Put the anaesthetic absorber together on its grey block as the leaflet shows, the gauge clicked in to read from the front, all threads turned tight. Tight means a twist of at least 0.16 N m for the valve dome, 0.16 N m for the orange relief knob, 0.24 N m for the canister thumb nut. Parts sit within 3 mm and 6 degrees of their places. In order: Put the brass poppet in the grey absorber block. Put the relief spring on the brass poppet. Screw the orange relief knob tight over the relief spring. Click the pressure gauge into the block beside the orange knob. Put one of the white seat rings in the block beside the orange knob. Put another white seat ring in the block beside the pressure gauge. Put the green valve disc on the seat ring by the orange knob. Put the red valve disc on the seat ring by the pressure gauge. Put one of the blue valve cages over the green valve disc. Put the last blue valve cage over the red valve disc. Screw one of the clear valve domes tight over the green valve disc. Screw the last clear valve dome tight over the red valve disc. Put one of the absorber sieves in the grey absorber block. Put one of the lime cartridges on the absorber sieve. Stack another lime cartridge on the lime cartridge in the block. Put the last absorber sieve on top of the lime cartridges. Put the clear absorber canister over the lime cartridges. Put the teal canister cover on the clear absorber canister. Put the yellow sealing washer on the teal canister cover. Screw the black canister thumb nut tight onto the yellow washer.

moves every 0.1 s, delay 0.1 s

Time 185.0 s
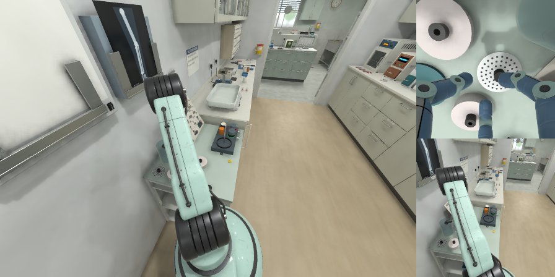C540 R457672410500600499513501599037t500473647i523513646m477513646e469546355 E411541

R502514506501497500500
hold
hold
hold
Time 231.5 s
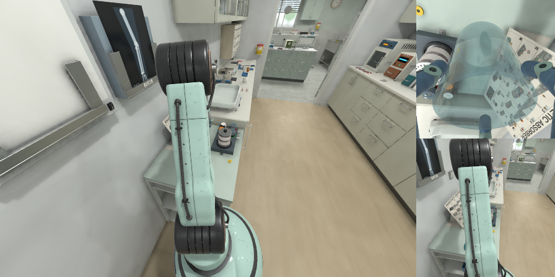C540 R494611427495597525417481553099t500440647i550528647m452527646e492521331 E411541

R548481531500507499500
R547482532500506500500
R546483531501506500500
R546486531501506499500
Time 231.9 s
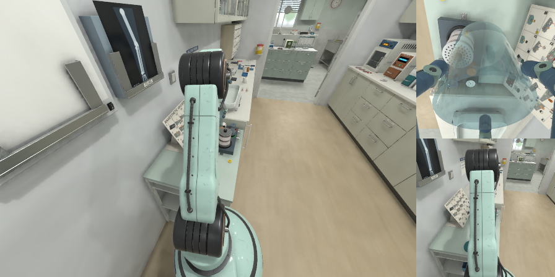C540 R515602441497597525423482561099t500440647i550528647m451527646e501529343 E411541

R538505525501505499500
R526526518501504500500
R513538510
R504540502
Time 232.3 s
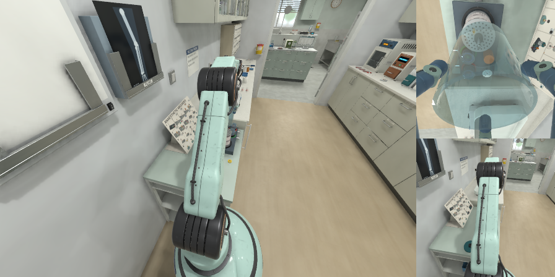C540 R530608451499597525427482566099t500440647i550528647m451527646e508538352 E411541

R499536499
R499529499
R500515499
R500504499
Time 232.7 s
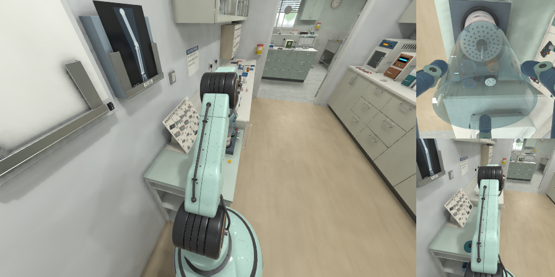C540 R531622451499597526427482566099t500440647i550528647m451527646e508540354 E411541

hold
hold
R499503501500500499500
R499508501499500499500
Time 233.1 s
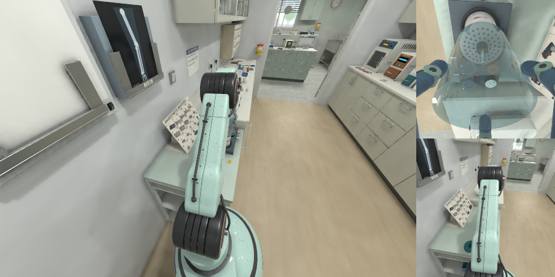C540 R530623451499597526427482566099t500440647i550528647m451527646e508540354 E411541

R500513500
R500517500
R500519500
R500521500
